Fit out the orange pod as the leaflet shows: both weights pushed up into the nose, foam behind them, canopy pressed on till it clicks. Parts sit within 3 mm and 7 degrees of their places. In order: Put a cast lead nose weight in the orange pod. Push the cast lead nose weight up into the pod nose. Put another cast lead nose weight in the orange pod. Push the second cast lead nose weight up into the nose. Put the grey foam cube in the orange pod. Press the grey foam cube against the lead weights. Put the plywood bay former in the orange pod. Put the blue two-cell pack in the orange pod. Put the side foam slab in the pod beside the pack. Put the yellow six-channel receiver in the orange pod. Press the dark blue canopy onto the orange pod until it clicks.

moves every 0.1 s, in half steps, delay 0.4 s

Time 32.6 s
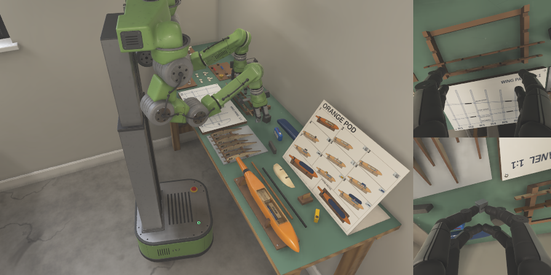C541 R560733555522597504491498600000t519491644i518508643m482506642r482494643e481696517 L536725615500600500514500401126t518574647i518426647m482426647r482574647e464689607

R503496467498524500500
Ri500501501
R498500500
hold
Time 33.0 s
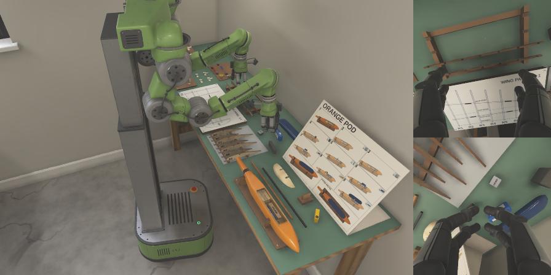C541 R566731529515599494549498587009t519487646i518512645m482512646r482488646e485693514 L536725615500600500514500401126t518574647i518426647m482426647r482574647e464689607

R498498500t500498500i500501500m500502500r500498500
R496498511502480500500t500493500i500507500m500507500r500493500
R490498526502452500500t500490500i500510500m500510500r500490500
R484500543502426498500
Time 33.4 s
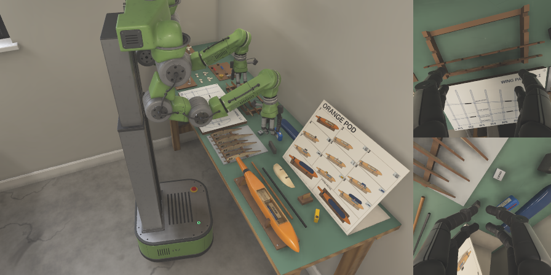C541 R566731528515599492553499585013t519486646i518515647m482514646r482486646e486693513 L536725615500600500514500401126t518574647i518426647m482426647r482574647e464689607

R482500553501408496500
R480502558501398492500
R481502560500396488500
R483516549500414488500
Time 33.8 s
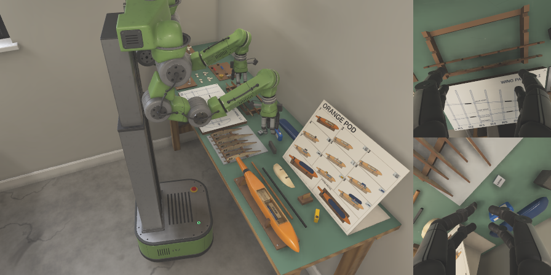C541 R565730531517599497533498594028t519478646i518521647m482521646r482479646e485693513 L536725615500600500514500401126t518574647i518426647m482426647r482574647e464689607

R487532534500440490500e481512495
R493532519501466494500e485508496
R497516507
hold
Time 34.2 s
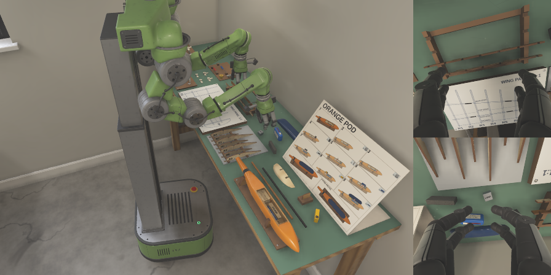C541 R562731544521597510463498593033t519475646i518524647m482524646r482476646e480694513 L536725615500600500514500401126t518574647i518426647m482426647r482574647e464689607

R498498498500500500500
hold
hold
R496520501
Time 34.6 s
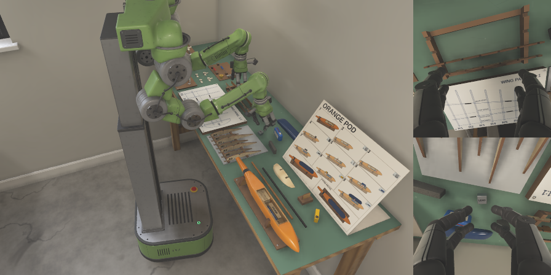C541 R561736547521597515444500583033t519475646i518524647m482524646r482476646e478695512 L536725615500600500514500401126t518574647i518426647m482426647r482574647e464689607

R496542501
R498546500
R498534500
R498518498
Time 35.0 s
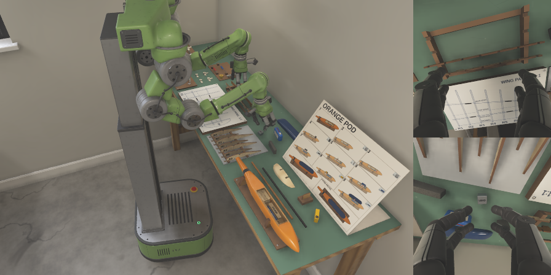C541 R561736547521597514444500583033t519475646i518524647m482524646r482476646e477695512 L536725615500600500514500401126t518574647i518426647m482426647r482574647e464689607

hold
hold
hold
Rt500505500i500495500m500495500r500505500
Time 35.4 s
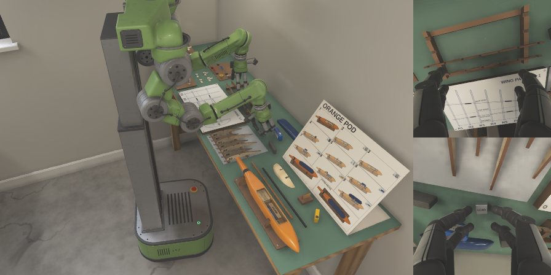C541 R560745548521597514444500583033t519475646i518524647m482524646r482476646e476699512 L536725615500600500514500401126t518574647i518426647m482426647r482574647e464689607

Rt500510500m500490500r500510500
Rt500507500i500495500m500495500r500505500
Rt500505500i500495500m500495500r500505500
Rt500503500i500495500m500497500r500503500
Rt500501499i500497499m500498499r500503499
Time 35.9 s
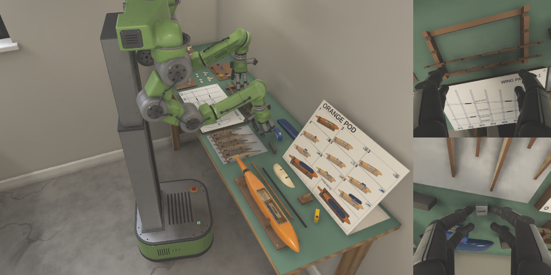C541 R560745547521597514444500583028t519478646i518522647m482522646r482478647e476699512 L536725615500600500514500401126t518574647i518426647m482426647r482574647e464689607

Rt500505498i500492497m500493497r500507497
Rt500509496i500487494m500488495r500512495
Rt500510496i500486494m500488495r500512495
Rt500511496i500486495
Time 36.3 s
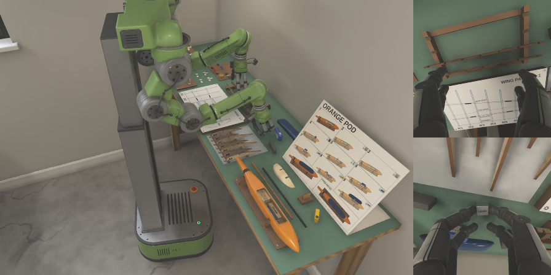C541 R560745547521597514444500583018t519484647i518518647m482516646r482484647e476699512 L536725615500600500514500401126t518574647i518426647m482426647r482574647e464689607

hold
hold
R498466500m500495499
R501436494500506502500
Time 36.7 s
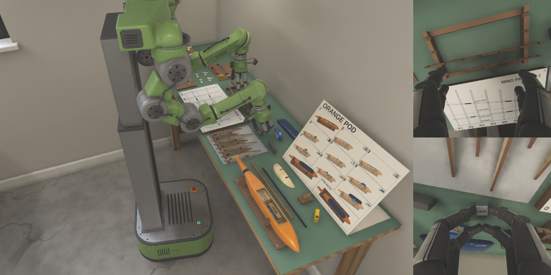C541 R560745547521597514444500583016t519485646i518517646m482507642r482494643e476699512 L536725615500600500514500401126t518574647i518426647m482426647r482574647e464689607

R512434462501536508500
R524452428502568514500
R530468404500592516500
R531480394498602516500
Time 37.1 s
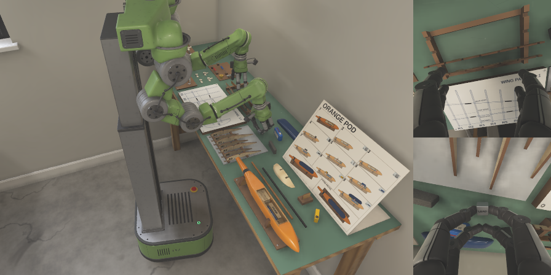C541 R561741547522597515444500583016t519485646i518517646m482506643r482494643e476698512 L536725615500600500514500401126t518574647i518426647m482426647r482574647e464689607

R524486387496606513500e533484491
R513488383493606509500e528486486
R502486380493606505500e520490483
R494488378490604501500e517496481
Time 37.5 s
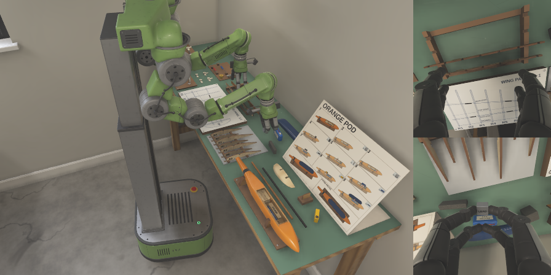C541 R565732532517598506491496600016t519485646i518517646m482506643r482494643e482694512 L536725615500600500514500401126t518574647i518426647m482426647r482574647e464689607

R492486376488604498500e515498482
R490488376487606494500e519500479
R490488376484606490500e519500479
R489488374482604487500e519500477
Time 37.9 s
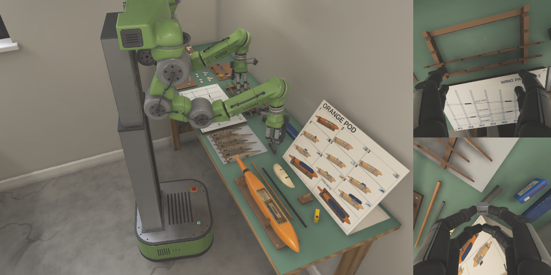C541 R568730507510599492562500578016t519485646i518517646m482506643r482494643e488691509 L536725615500600500514500401126t518574647i518426647m482426647r482574647e464689607

R485486373481602483500e520508475 Le502498500
R479486372479602479500
R468486369478600477500
R460486366476598473500
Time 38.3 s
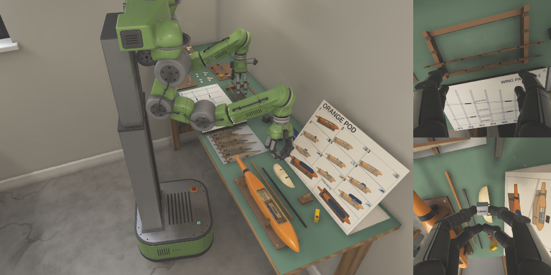C541 R566727481503597478599500514016t519485646i518517646m482506643r482494643e491691505 L536725615500600500514500401126t518574647i518426647m482426647r482574647e464689607

R454488367475592471500
R454490371475584471500
R460496381480564477500e503512465
R470502393485542484500
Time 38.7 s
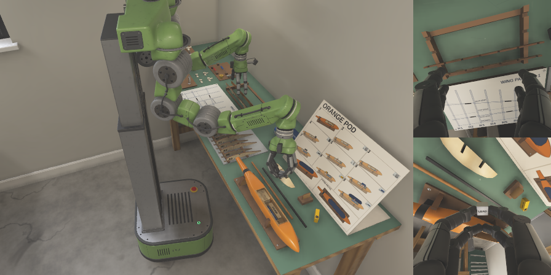C541 R561725454496593465582483446016t519485646i518517646m482506643r482494643e495694499 L536725615500600500514500401126t518574647i518426647m482426647r482574647e464688607

R482508410491520491500
R489512427
R495508456498500498500
R498502484
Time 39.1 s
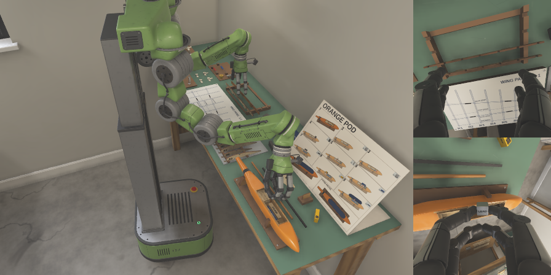C541 R553724428491589455539462416016t519485646i518517646m482506643r482494643e496698491 L536725615500600500514500401126t518574647i518426647m482426647r482574647e464688607

hold
hold
hold
hold
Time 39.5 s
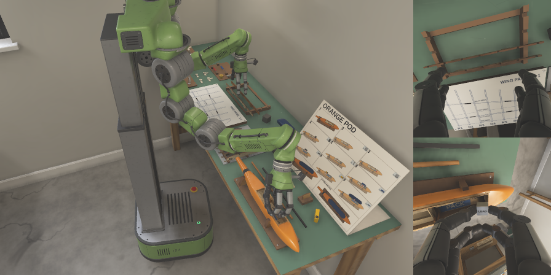C541 R551726415490588454533459415016t519485646i518517646m482506643r482494643e498698485 L536725615500600500514500401126t518574647i518426647m482426647r482574647e464688607

R499498504
hold
hold
hold
R496500503
